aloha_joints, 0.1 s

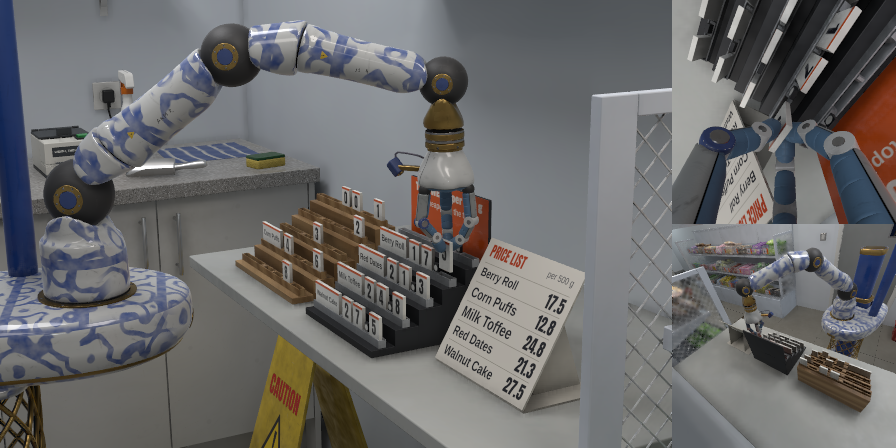R joints 16 44 -2 60 3 74 -34, 625 -171 158, 3 1 -100, 96 28 3, 0, tips 0 -11 146, 4 4 145, -6 5 144. Torso joints 535. Base. Camera 193 -1664 571, 16 96 -24, 98 -17 -2
[0.280, 0.768, -0.040, 1.046, 0.044, 1.299, -0.599, 0.00, 0.000, -0.011, 0.146, 0.004, 0.004, 0.145, -0.006, 0.005, 0.144, 0.535, 0.000, 0.000, 0.000]

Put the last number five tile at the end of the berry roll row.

[0.271, 0.773, -0.043, 1.050, 0.038, 1.290, -0.591, 0.24, -0.001, 0.018, 0.126, -0.024, -0.019, 0.114, 0.024, -0.014, 0.115, 0.535, 0.000, 0.000, 0.000]
